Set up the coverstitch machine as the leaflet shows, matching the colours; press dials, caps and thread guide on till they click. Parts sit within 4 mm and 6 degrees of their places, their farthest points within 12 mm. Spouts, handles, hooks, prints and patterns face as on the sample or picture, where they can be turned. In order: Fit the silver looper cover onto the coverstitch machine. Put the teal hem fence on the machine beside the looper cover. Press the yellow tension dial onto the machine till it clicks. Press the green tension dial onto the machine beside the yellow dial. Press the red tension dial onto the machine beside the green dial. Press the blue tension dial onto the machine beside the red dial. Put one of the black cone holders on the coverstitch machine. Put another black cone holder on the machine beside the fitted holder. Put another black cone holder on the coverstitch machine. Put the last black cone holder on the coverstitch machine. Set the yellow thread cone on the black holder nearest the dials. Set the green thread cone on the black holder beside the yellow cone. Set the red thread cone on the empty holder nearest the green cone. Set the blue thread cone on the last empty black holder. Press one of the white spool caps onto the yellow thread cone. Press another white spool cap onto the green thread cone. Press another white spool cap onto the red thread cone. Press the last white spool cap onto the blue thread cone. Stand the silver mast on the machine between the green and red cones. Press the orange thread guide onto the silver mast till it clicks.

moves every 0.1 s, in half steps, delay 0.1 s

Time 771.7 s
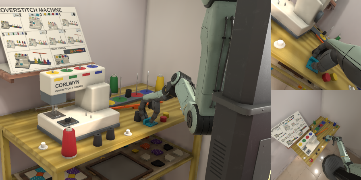C518 R526647589496600509426491567020t519541648i531580650m508580650r487548580e564599483

Rt500503500
Rt500503500
Rt500503500
Rt500503500
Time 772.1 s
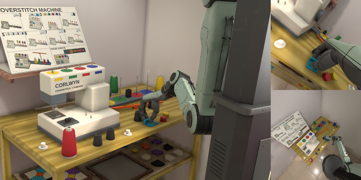C518 R526647589497600509426492567016t520545648i531580650m508580649r487548580e564599483

Rt500503500
Rt500503500
Rt500503500
Rt500499500
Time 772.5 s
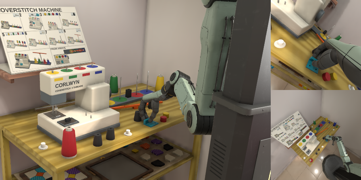C518 R526647589497600509426492567012t520549649i531580650m508580649r487548580e564599483

Rt500503498i499496499m500498499r500500499
Rt501507497i499494499m500496499r500500496
Rt501510496i499493498m500495498
R503500499m500496499r500500496
R503492499r500500497
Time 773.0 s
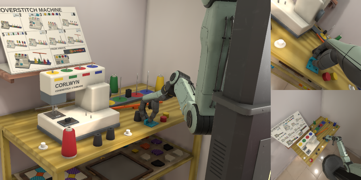C518 R526647589497600508426492567008t520551647i531577650m508578648r487548577e564599483

R499482497498498499500i499496499r500500497
R496476495498496499500r500501497
R485474485500488500500r500501497
R471472470500476500500r500501497
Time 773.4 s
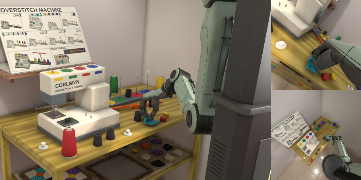C518 R526644588497600507425493566007t520551647i530577649m508578648r487549573e563599483

R458472459500468500500
R456476455500466500500t501507498r500501497
R454478455500464500500
R453478456499464502500
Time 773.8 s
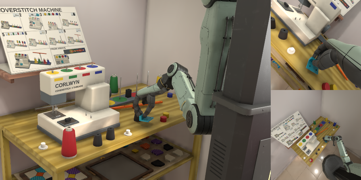C518 R517637579496600507411493545008t520551647i530577649m508578648r487550569e563599483

R453478456499464502500r500501499
R453478456499464502500
R451476457500466500500
R451476457500466500500
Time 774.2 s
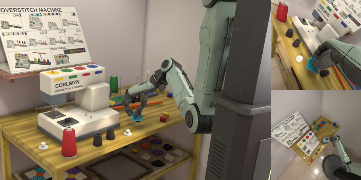C518 R508633570494600506403493522008t520551647i530577649m508578649r486551568e563599484

R453476456497464501500
R455476457497464501500
R454478459499464502500
R451478460499464502500
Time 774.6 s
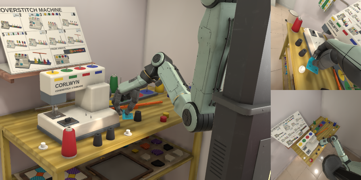C518 R497628561493600505400493495008t520551647i530577649m508578649r486551567e561599488

R449480461499464502500
R443482467499464502500
R436486472497466501500
R429488480497466501500
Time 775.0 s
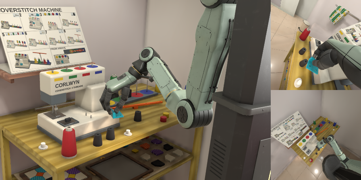C518 R486623552491600503406493468008t520551647i530577649m508578649r486551567e556598494

R422492489499464502500
R417494498499464502500
R423496504497468501500
R436496508497474501500
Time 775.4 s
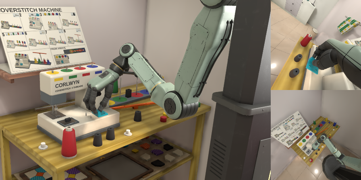C518 R469622549491600500418492443008t520551647i530577649m508578649r486551567e545594506

R454496509499482502500
R469496511502486501500
R482498508502490501500
R488500505
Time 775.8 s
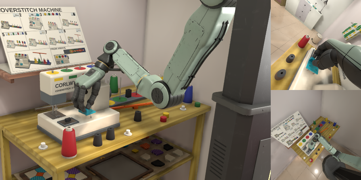C518 R458621551492600497428492431008t520551647i530577649m508578649r486551567e535589514

R494500503499498502500
hold
hold
hold
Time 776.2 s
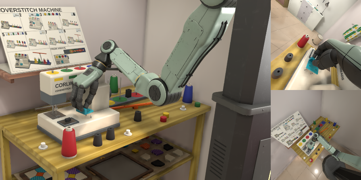C518 R456621551491600497430491429008t520551647i530577649m508578649r486551567e533588516

R503500504500502500500
R505502507501504498500
R503508506501504498500
R503514504
